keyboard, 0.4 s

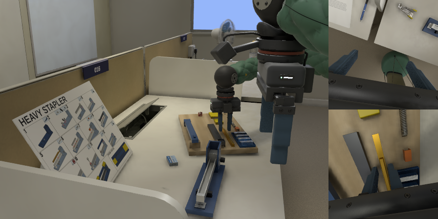R 242 454 1203, 3 100 0, 100 -3 5, 23. L 165 190 456, 0 100 0, 16 0 99, 110. Camera 500, 0 30 95, 100 0 0

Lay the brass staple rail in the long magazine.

R> f3
